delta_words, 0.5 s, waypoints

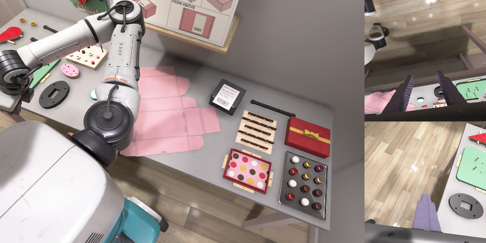R -505 626 378, -49 87 6, 11 0 99, 0. L -611 626 153, 22 85 49, -91 0 41, 58. Base. Camera 1601, 6 87 49, 100 -7 0

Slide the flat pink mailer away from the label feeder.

R right 1 away 1 open 1 L right 1 away 1 B501500399
